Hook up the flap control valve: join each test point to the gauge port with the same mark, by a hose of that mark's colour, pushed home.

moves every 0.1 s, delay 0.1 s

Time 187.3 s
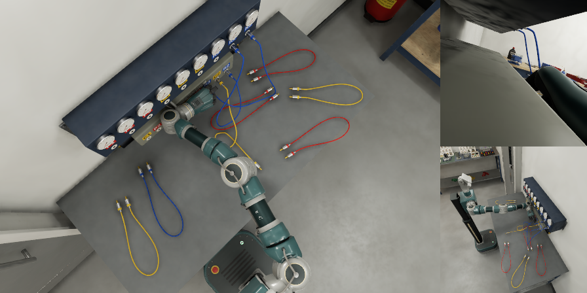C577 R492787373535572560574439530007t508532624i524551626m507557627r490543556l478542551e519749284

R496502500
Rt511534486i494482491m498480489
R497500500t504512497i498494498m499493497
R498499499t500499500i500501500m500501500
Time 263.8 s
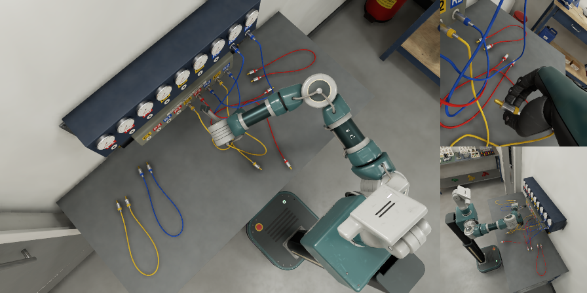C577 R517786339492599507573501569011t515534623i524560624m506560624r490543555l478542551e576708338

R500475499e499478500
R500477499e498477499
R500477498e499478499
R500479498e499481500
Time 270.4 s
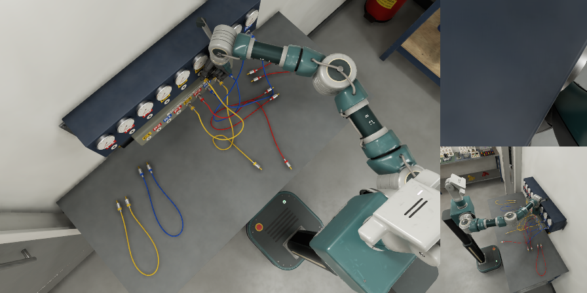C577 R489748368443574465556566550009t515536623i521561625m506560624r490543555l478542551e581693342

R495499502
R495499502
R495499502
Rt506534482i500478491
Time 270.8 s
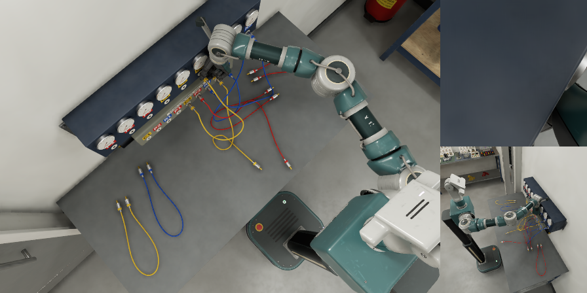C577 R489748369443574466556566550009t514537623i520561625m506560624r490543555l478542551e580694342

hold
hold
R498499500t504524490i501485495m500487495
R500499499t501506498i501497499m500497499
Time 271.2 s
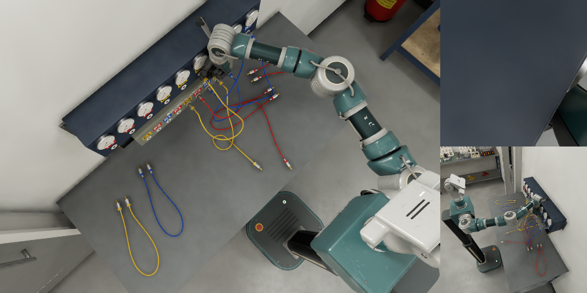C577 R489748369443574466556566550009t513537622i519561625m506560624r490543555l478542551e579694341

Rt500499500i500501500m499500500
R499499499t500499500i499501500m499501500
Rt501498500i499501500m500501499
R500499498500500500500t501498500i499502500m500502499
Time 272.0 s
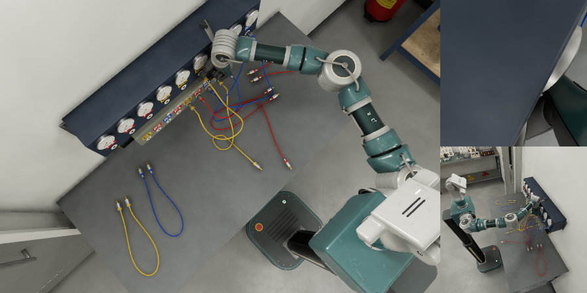C577 R489748368437573474555566551023t513529623i520568625m506567624r490542557l478540552e587692346

R513501482522520516500t501500501i502498501m500499501r500500506l500500502e523486507
R508502485523520516500l500501503e508494502
R504503488523520515500i501499500r500499505l500500503
R502503491524520514500
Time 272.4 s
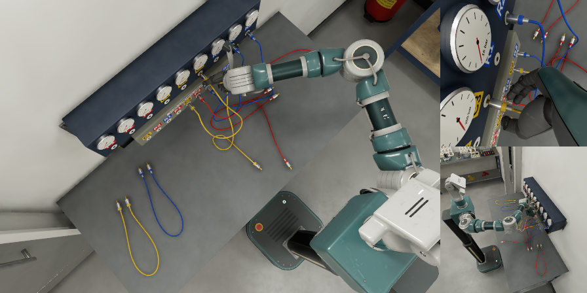C577 R494748364421560512556563555026t515526625i523568626m506568625r490540564l479539556e597686349

R501503492526519514500
R500503493527519513500l500500501
R499503493527518513500
R499503494527517512500
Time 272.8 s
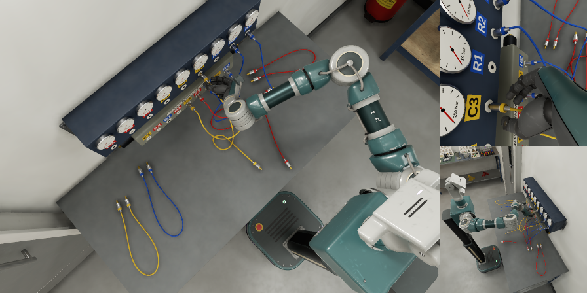C577 R495748363420534549560554560026t515526625i524567626m506567625r491540566l478539559e587689345

R499503495524514510500
R499502496519511507500
R500501498511507504500
R500500498505503502500
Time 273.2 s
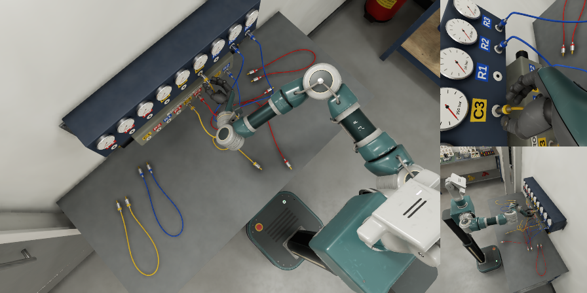C577 R494749362429504570565542563026t515526625i524567626m506567625r491540566l478539559e574697338

R501500499
hold
hold
Rr499501500
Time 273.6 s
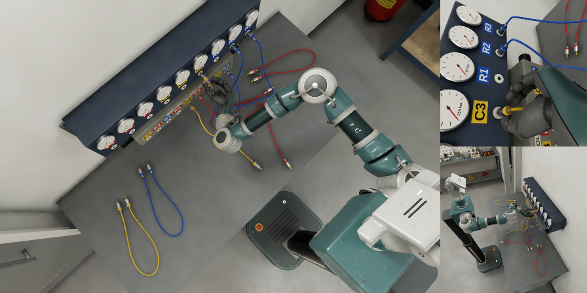C577 R494749362431500572566541563026t515526625i524567626m506567625r491540566l478539559e572699337

hold
R499500498
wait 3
Rt501513500i498491500m498489500
hold
Ri498491500m498489500
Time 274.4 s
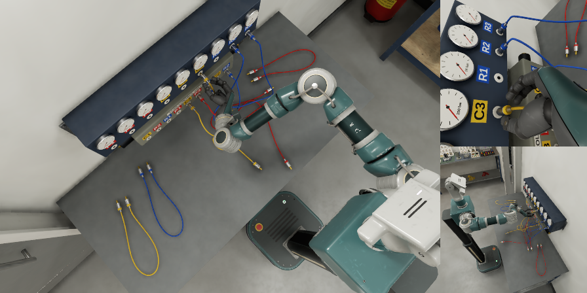C577 R494749362431500572566541563022t515528625i523566626m506565626r490541566l478539559e572699337

Ri499493499
Rm500494499
Rm500493498
Rm500492496
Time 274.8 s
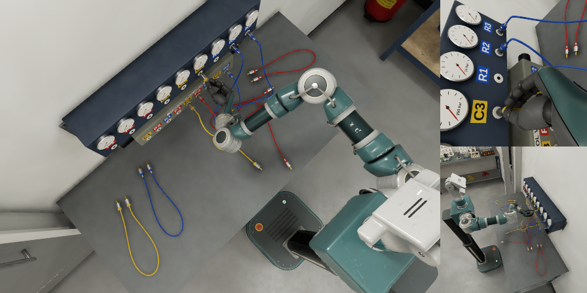C577 R494749362431500572566541563001t516539625i521555625m504556626r490541566l478539559e572699337

hold
Rm501495495
Rt499501499m502497496
Rm502499498
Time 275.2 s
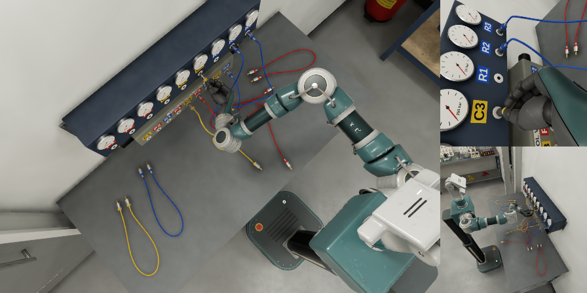C577 R494749362431500572566541563000t516539625i521554625m503552624r490541566l478539559e572699337

Rt497502498m502501500
Rm501502502
Rt496502499m499503503
hold
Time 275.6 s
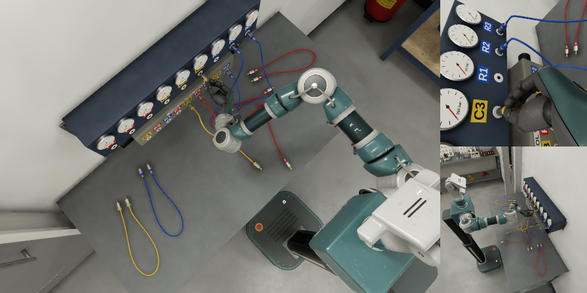C577 R494749362431500572566541563000t516539624i521554625m506554624r490541566l478539559e572699337

R501499499t498500501m497499501
Rm497496499
Rm498495498
Rm500498498
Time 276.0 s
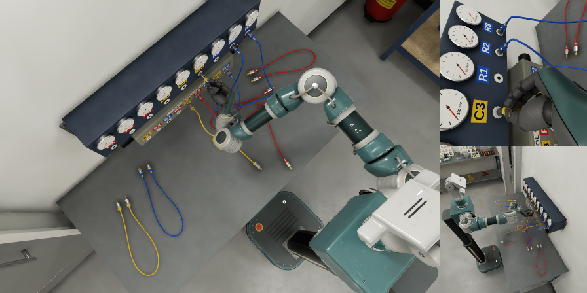C577 R494749362431500572566541563000t514539624i521554625m503555626r490541566l478539559e572699337

Rm502500499
Rm502501500
hold
Rt500501499m502500500
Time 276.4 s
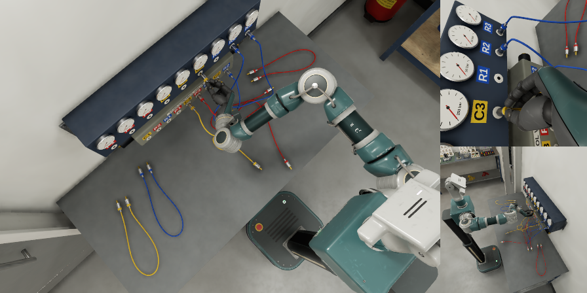C577 R494749362431500572566541563000t514539624i521554625m503554625r490541566l478539559e572699337

R499499500500501500500
R499499502
R498498503t499501500
R496498505t499501501m499499501
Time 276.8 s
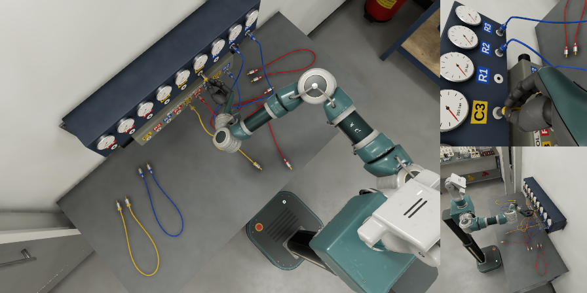C577 R494749362431500573566541563000t514539624i521554625m505555625r490541566l478539559e572699337

R495497506m498499501
R494498506m497498500
R494497507t501504499
R492498508t501506498
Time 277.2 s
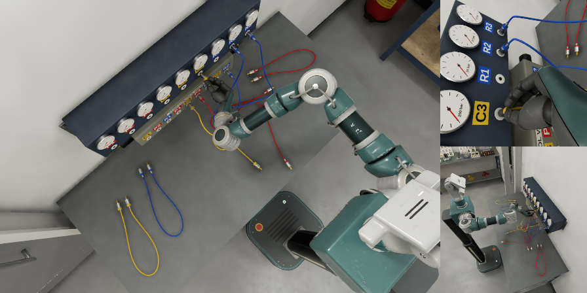C577 R494748364431501573567541563001t514537625i521554625m503553625r490541566l478539559e572699337

R491498509
R490498511
R491498511t499501499m502507504
R491497512m502512506
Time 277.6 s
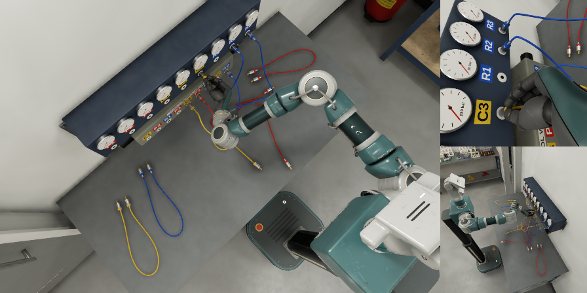C577 R492748365431501573567541563000t515539625i521554625m503550622r490541566l478539559e571699336

Rt499502498m503514507
R491496512t498503498i499501501m504515507
R494496509t498504499
R498496503t497504500m502515507
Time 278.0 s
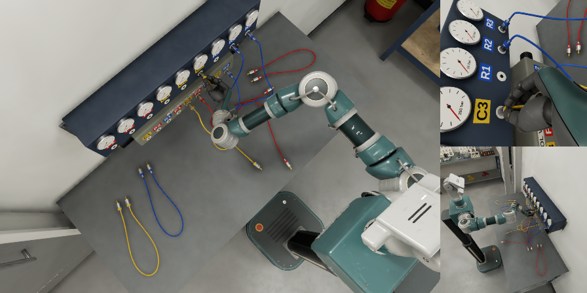C577 R492749365431502572566541563000t516539624i521554625m505551622r490541566l478539559e571700336

R501497500
R503497498t498500501i500497499m497503504
R504497497t499498501i500495498m497501504
Ri500496498m497499503
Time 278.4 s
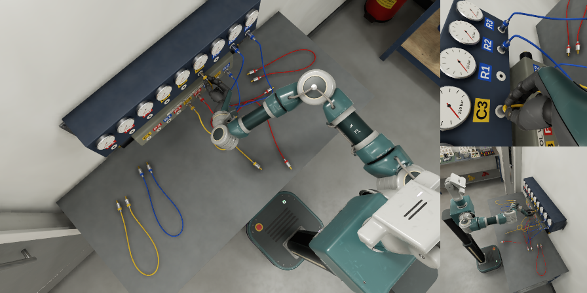C577 R492749364431501572566541563001t513540624i521557627m505555624r490541566l478539559e572699337

R501498498m497501502
Rt500501499i500499499m498503501
Rm500504500
Rt502499500i503503501m504503499r500499500
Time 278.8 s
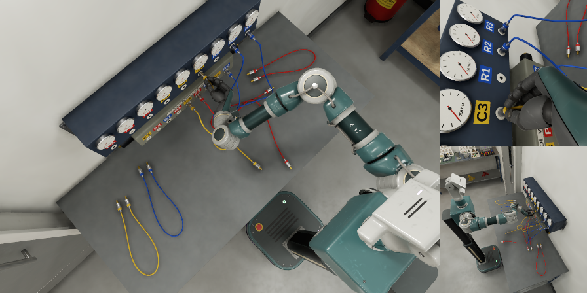C577 R493748364431500573566541563000t513539625i521552624m501554627r490541566l478539559e572699337

Rt502493500i503509501m505508498
Rt502488500i502514501m505513498r501499500
R500499498m504513498
Rm501506500
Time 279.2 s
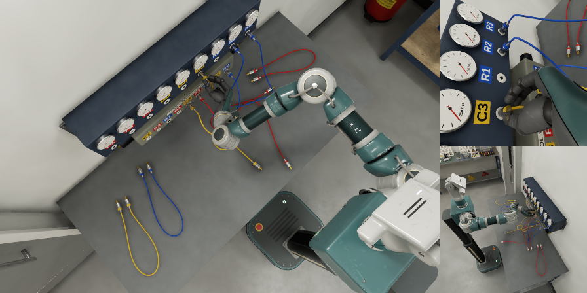C577 R493748364431500573566541563017t515531624i524563625m507565624r490540566l478539559e572699337

Rt500498500i500502500m499500501
Rr500501500
R504497495
R509494491
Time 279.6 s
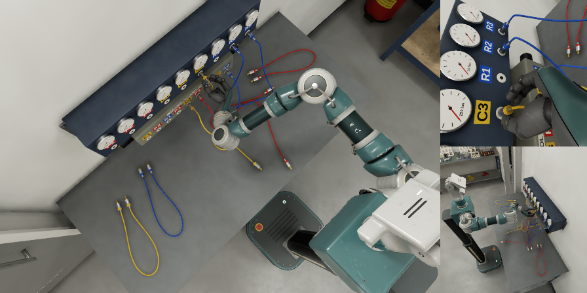C577 R493748364431500573566541563025t515527624i524566625m507567625r491540566l478539559e572699337

R518486483m500499500
R525480477
R526474473
R523472472e505474500
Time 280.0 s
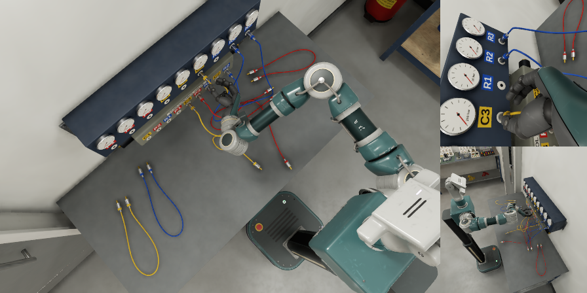C577 R502741356431500572566541563024t515527624i524566625m507566625r491541566l478539559e576693340

R518474475e500470495
R512478479e499477495
R506487487e500488497
Re500497499
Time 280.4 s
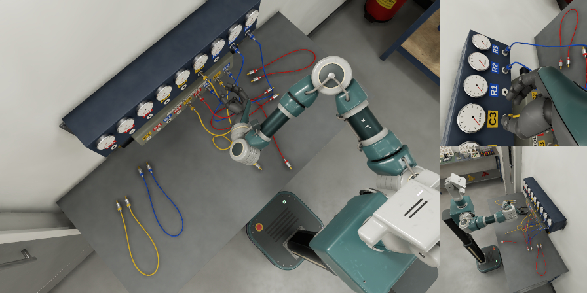C577 R507733348431500572566541563024t515527624i524566625m507566625r491541566l478539559e577685338

hold
hold
hold
hold
B500504500
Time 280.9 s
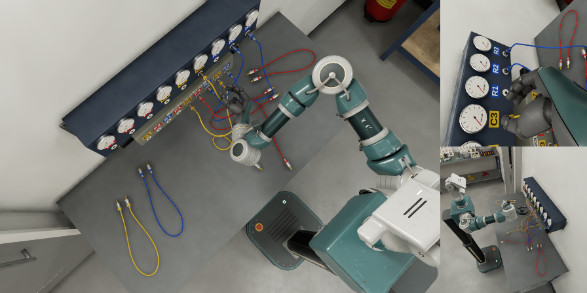C577 R508733348431500573566541563024t515527624i524566625m507566625r491541566l478539559e577684338

B500514500
B500529500
B500543500
B500553500
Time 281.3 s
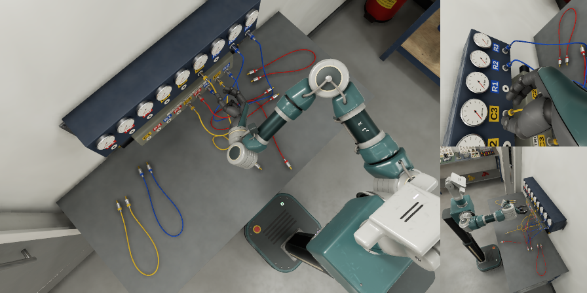C577 R503733345431500573566541563024t515527624i524567625m507566625r491541566l478539559e573684335

B501557500
B501554500
B501545500
B500532500
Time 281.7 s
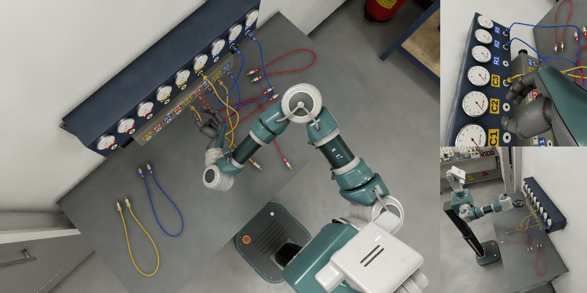C577 R485733328431500573566540563024t515527624i524566625m507566625r491541566l478539559e557684320

B500516500
hold
hold
hold
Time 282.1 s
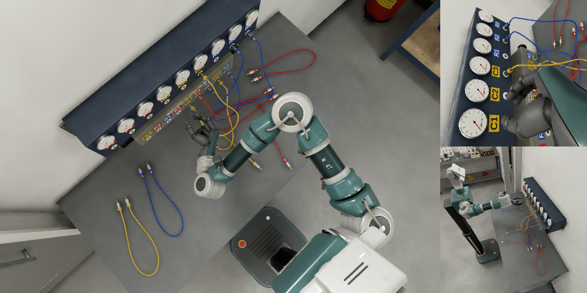C577 R482733324431500573566541563024t515527624i524567625m507566625r491541566l478539559e551684314

hold
hold
hold
hold
